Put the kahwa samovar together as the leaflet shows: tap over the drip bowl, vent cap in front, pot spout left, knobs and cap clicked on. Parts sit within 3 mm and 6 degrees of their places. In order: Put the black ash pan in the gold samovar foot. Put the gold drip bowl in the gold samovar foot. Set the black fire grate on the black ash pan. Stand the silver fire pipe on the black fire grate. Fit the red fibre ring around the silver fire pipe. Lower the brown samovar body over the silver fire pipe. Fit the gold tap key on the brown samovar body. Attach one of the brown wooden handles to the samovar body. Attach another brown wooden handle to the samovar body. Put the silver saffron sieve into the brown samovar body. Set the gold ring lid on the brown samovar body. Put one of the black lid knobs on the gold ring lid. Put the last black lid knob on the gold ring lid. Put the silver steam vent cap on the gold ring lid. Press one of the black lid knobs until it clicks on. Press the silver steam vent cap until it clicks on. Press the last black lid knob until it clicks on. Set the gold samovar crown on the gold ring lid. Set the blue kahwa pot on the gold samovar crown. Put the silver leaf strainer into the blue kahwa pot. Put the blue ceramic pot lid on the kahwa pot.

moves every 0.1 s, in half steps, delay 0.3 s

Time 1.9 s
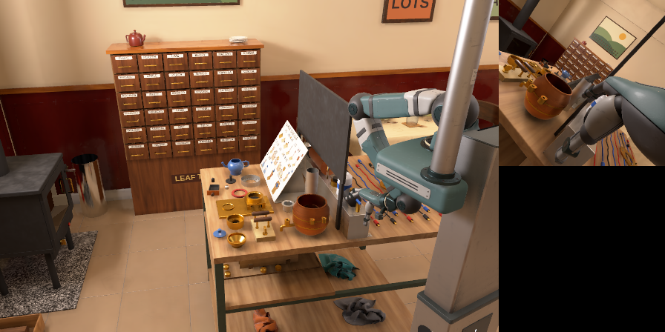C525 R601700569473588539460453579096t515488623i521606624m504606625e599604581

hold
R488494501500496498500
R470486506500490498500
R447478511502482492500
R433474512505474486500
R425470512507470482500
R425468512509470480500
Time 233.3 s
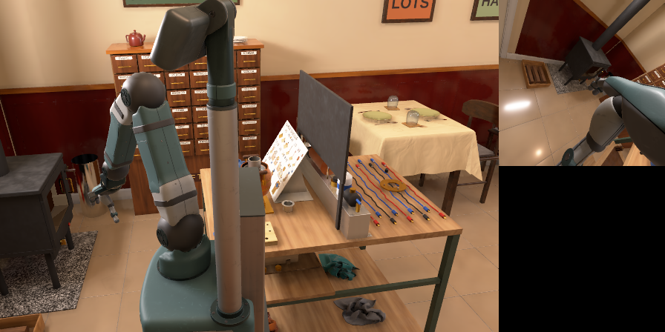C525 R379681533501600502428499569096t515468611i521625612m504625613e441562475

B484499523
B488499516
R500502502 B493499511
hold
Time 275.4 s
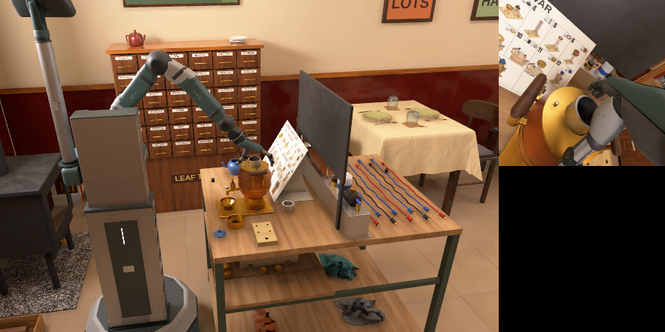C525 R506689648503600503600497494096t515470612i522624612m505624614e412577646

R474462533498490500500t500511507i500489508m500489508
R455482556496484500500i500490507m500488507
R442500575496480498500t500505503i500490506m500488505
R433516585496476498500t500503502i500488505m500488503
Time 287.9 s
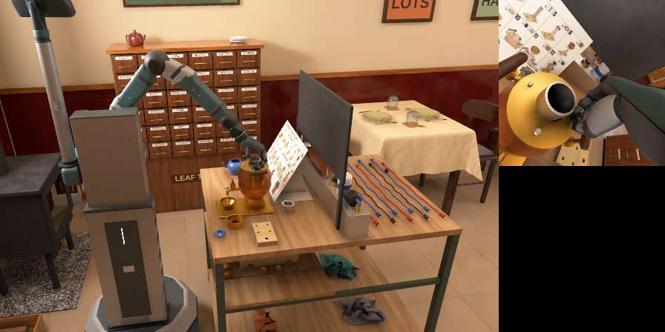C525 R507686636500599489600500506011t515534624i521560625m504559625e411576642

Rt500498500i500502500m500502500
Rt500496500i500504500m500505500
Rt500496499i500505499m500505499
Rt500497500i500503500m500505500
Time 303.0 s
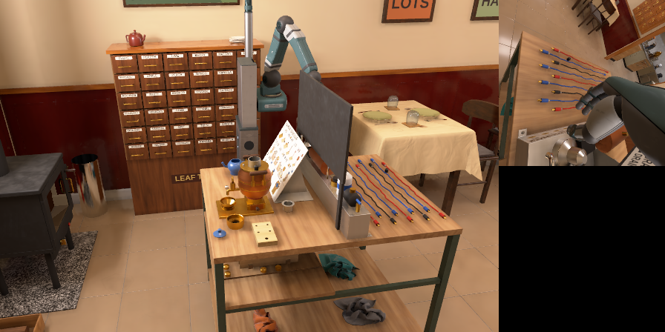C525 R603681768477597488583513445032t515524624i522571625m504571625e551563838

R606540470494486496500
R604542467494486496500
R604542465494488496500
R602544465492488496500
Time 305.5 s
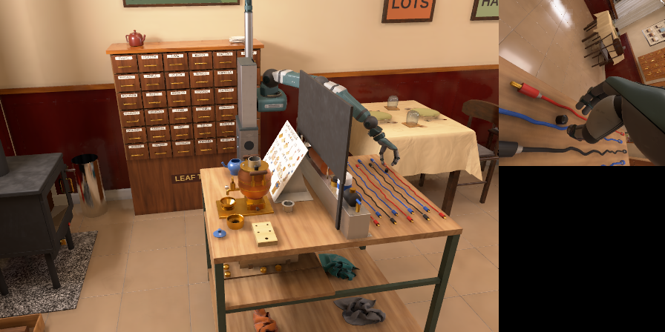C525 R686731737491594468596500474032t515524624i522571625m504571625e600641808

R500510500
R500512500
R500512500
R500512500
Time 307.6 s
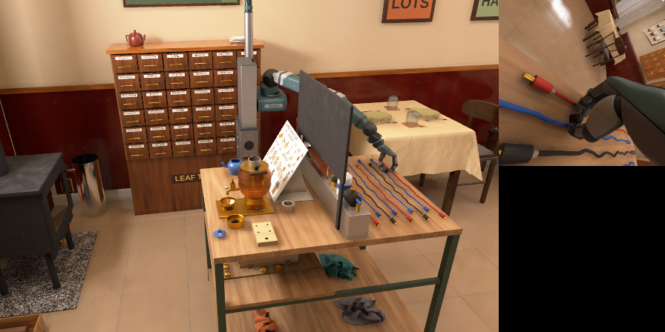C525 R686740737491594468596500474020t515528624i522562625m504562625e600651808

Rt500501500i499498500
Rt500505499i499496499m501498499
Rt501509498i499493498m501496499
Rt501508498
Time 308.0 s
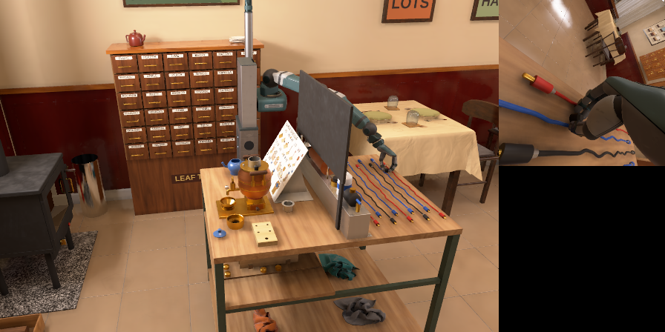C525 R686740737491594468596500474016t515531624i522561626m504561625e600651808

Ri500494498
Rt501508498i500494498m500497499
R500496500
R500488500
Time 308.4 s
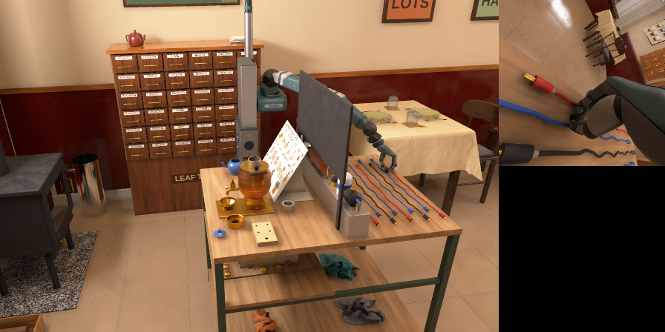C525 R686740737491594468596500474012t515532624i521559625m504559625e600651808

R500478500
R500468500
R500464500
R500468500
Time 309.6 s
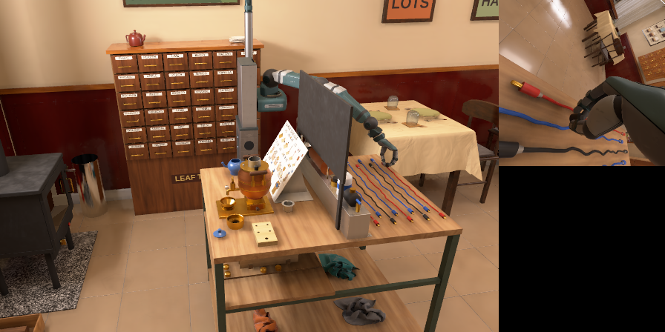C525 R686731737491594468596500474012t515532624i521559625m504559625e600642808

R446440541
R437434547t501508498i499495498
R433428549t501509498i499494498m500497499
R433428549t501510497
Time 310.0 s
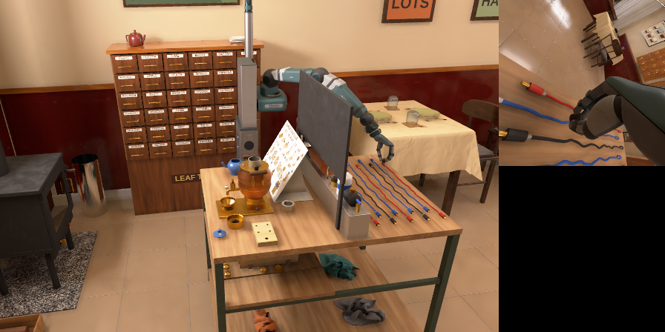C525 R679724742492594468596499474012t515532624i521559625m504559625e598620809

R431428548
R431428548502502502500
R431428548
R433428549
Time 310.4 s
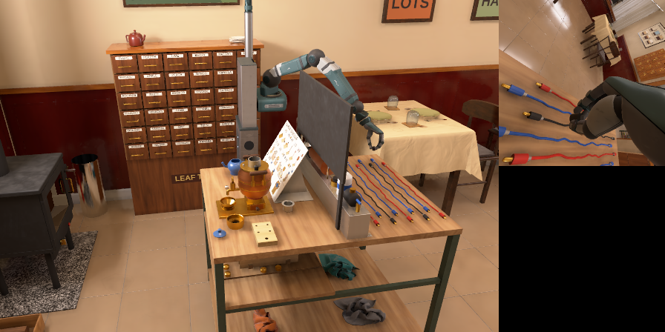C525 R667711751492594468596499474011t515532624i521559625m504558625e592602814

R433428549
R433428549
R433428549
R433428549
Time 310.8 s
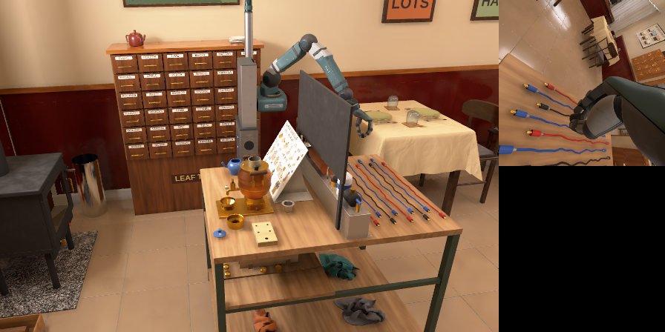C525 R654696762492594468596499473011t516533624i521559625m504559625e581583823

R431428548502502502500
R431428546
R436430545
R442434543
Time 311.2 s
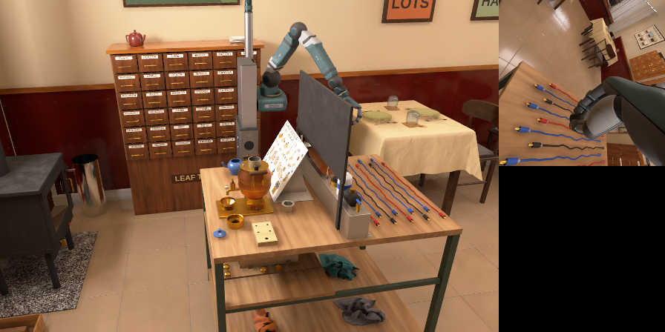C525 R640681772491594468596500473011t516533624i521559625m504559625e567569834

R448442537500502500500
R456452532
R467464522t500509498m500496498
R477476515t500507498
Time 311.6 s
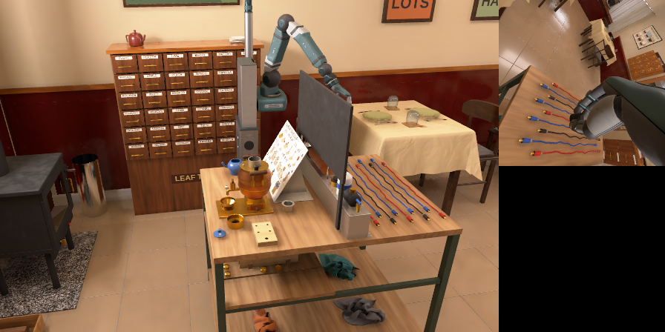C525 R625666783491594468596500472011t516533624i521559625m504559625e547559850

R490486507t500505499i500496499m500497499
Rt500506498
hold
hold
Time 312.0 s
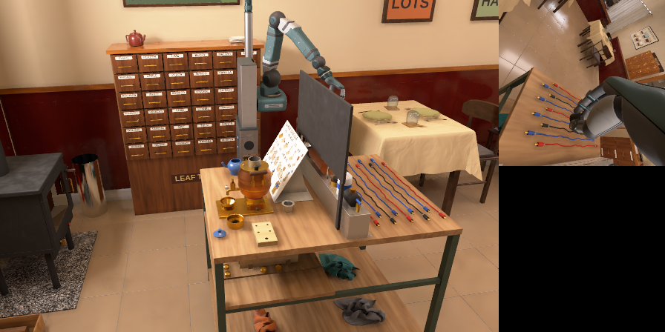C525 R619659788491594468596499471011t515532624i521559625m504558625e539558856

hold
B495500500
B486500500
B476500501
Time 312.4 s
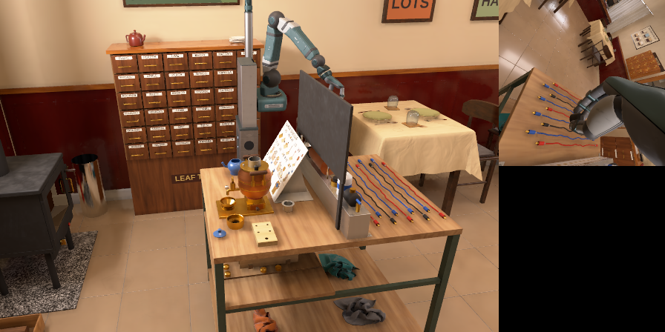C525 R619659788491594468596500471012t515532624i521559625m504558625e539558856

B466500502
B457500502
R498500500 B448500502
B442500502
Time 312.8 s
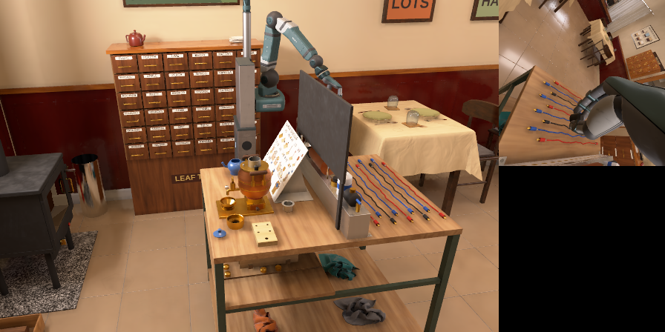C525 R612659787491594468596500471012t515532624i521559625m504558625e531558855

B436500503
B432500503
B429500503
B427500503
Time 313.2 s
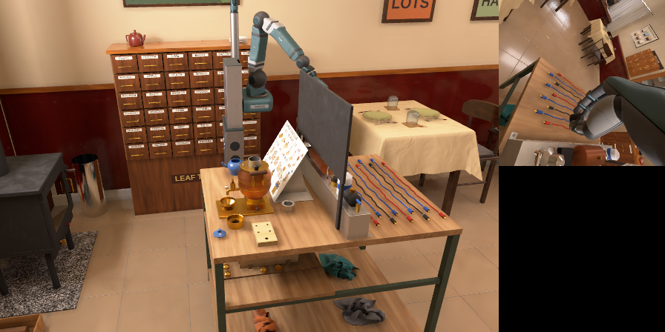C525 R594659785491594468596500471012t515532624i521559625m504558625e514558853

B428500503
B430500503
B433500502
B438500502
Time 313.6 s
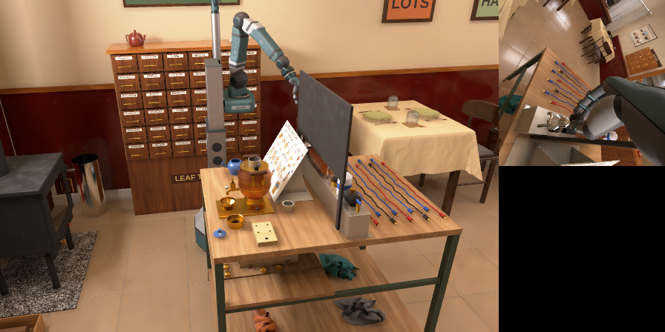C525 R565659782491594468596500472012t515532624i521559625m504558625e486558850

B444500502
B451500502
B459500501
B469500501
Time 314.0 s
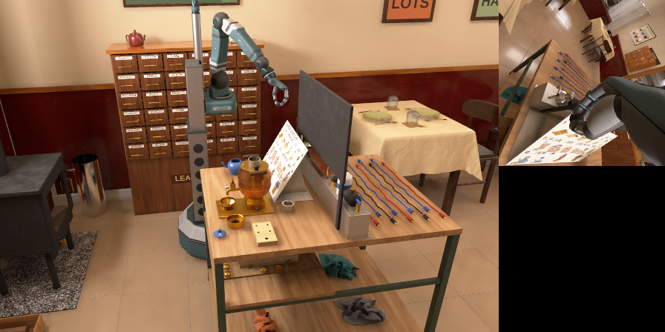C525 R538659778491594468596500473012t515532624i521559625m504558625e458558846

B479500501
B489500501
B495500501
B496500506
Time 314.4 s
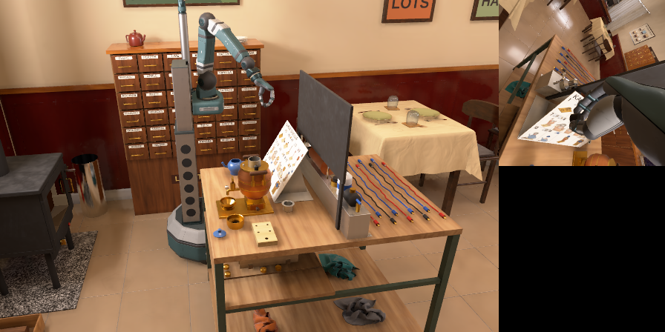C525 R521658776492594468596500473012t515532624i521559625m504558625e440558843

B492500513
B487499521
B482499528
R500500502 B478499534
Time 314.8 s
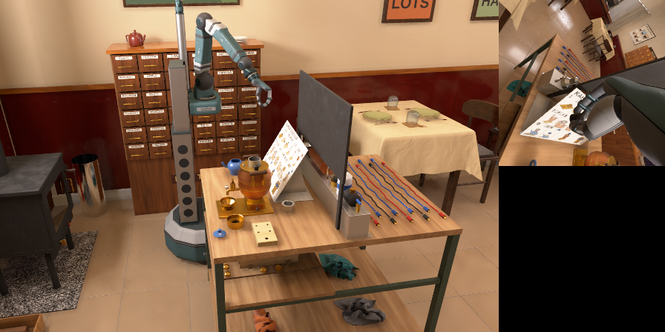C525 R519659777492594468597500475012t515532624i521559625m504558625e436558843

B474499540
B470498548
B466498555
B462498559
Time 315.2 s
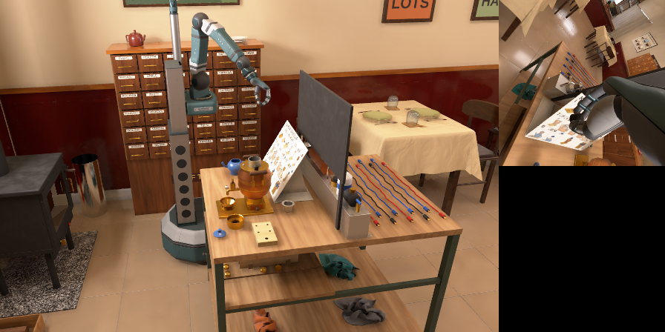C525 R517659783494594467598500481012t515532624i521559625m504558625e430558843

B459498563
R500500500 B456497569
Rt501506499m500497498 B454497574
R500500502 B451496577
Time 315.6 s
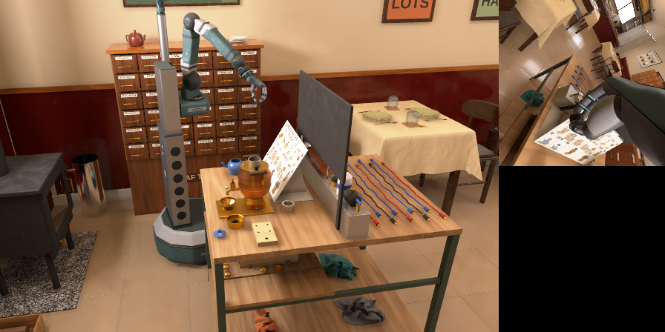C525 R511659798500594467600500499012t515532624i521559625m504558625e413558842

B449496579
B448496582
R500498500500500500500 B446496584
B445495587
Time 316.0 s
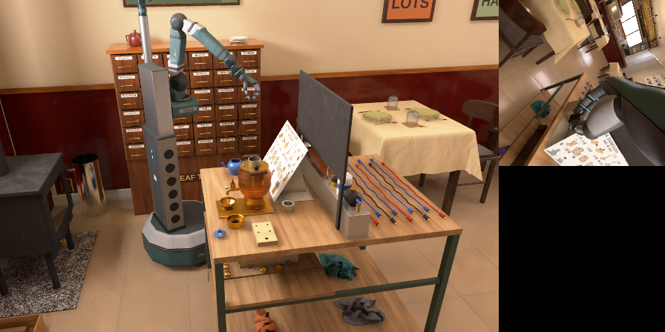C525 R501659813506594468598500518012t515532624i521559625m504558624e399558838

B444495588
B444495588
B444495586
B445495587
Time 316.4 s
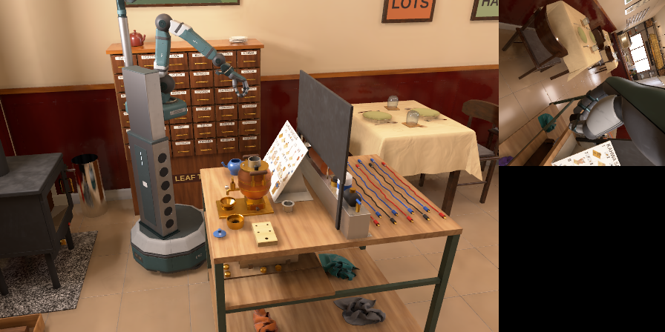C525 R485659828514594470591500541012t515532624i521559625m504558624e380558828

B446495585
B447495583
B448495580
B450496577
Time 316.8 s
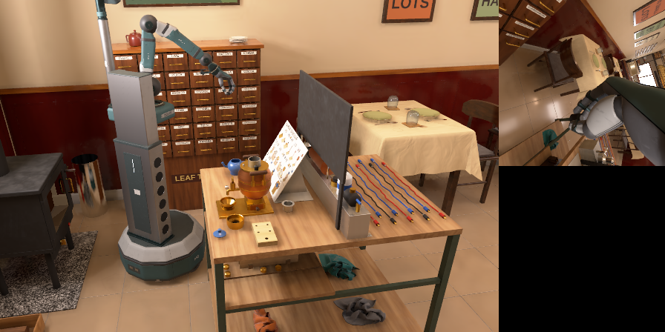C525 R465658840521594475578500563012t515532624i521559625m504558624e364558813

B452496573
B455496570
B458496567
B461497560
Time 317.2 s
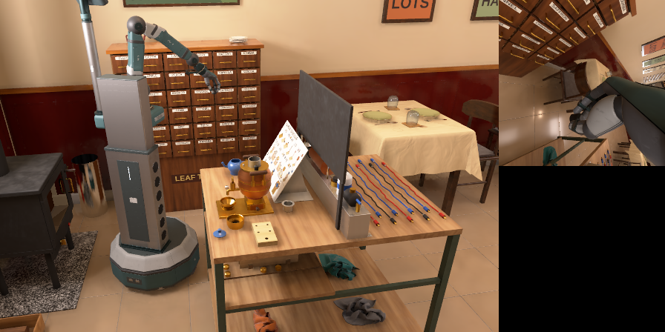C525 R444658846526594480560500580012t515532624i521559625m504558624e352558795

B464497553
R502502500 B468497548
B472498542
B476498533
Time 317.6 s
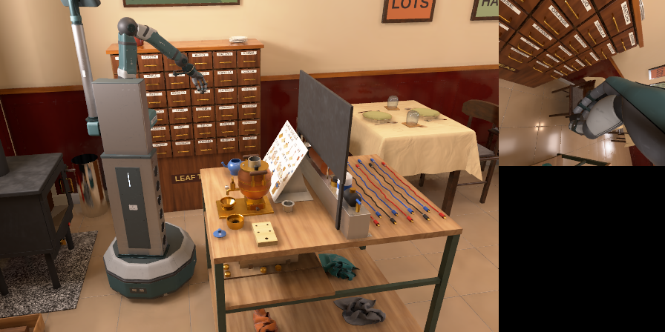C525 R425658847530594486543500590012t515532624i521559625m504558624e346558779

Rt501508498 B480498526
B484499521
B489499514
R502500500 B494499509
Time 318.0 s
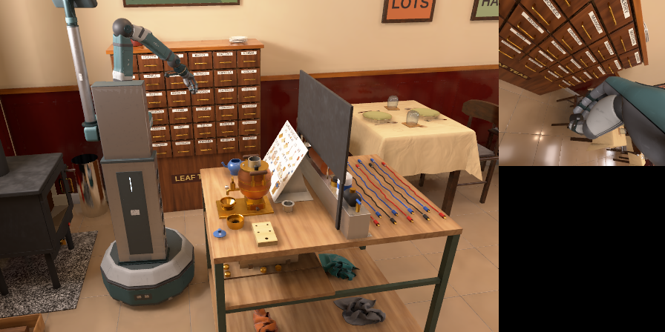C525 R413659845532594490531500595012t515532624i521559625m504558624e343558767

R502500502 B496499505
B489499503
B474499502
B459499497
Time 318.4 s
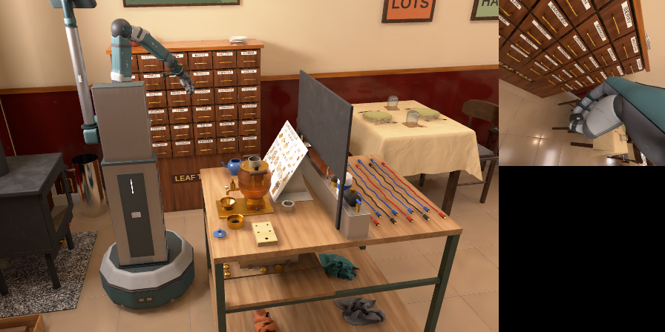C525 R410659843532594492526500597012t515532624i521559625m504558624e343558762

Rt500508498i500496499 B451500491
Rt500507498m500498500 B452500490
B462500491
B478500491
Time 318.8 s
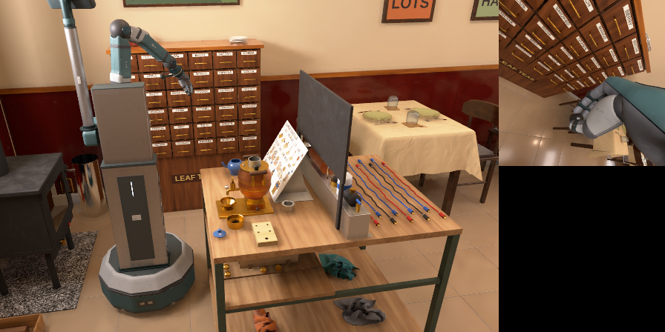C525 R409659836532594492524500597012t515532624i521559625m504558624e344558753

B493500488
B501500486
B502500482
B500500474
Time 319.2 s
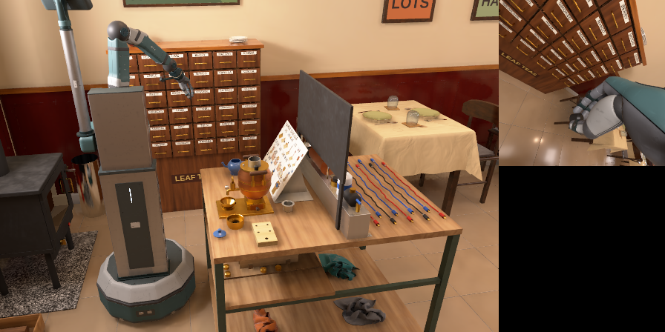C525 R412658819532594492525499597012t515532624i522559626m504558625e347558737

R502498496 B499500463
R502500498 B500500453
B500500444
B500500437
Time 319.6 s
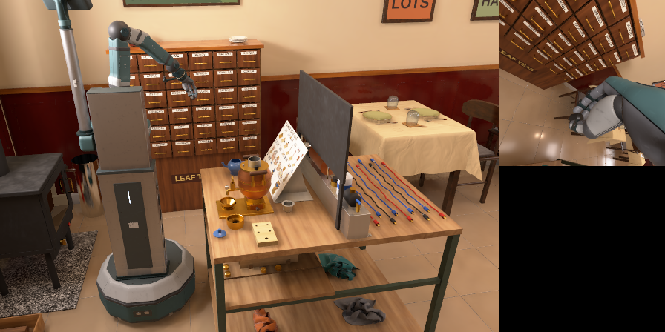C525 R418659816532594490530500595012t515532624i522559626m504558625e348558738

B499500430
R502500498 B499500424
B499500420
B500500417
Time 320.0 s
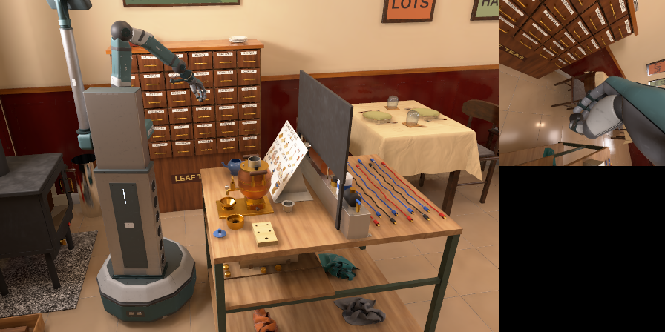C525 R433659803530594485545500590012t515532624i522559626m504558625e351558737

B500500415
B499500415
B499500416
R500498498500500500500 B499500416
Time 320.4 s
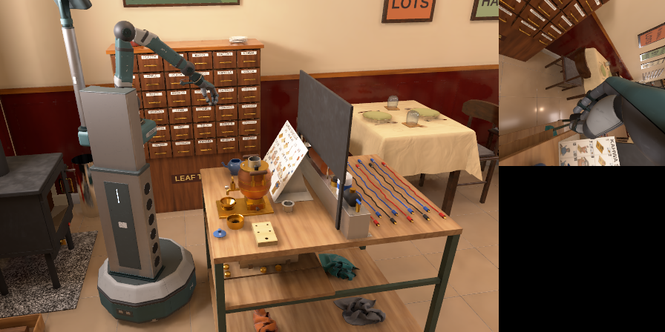C525 R452659778525594478566500575012t515532624i522559626m504558625e357558734

B499500419
R500500500 B499500423
B499500428
B499500434
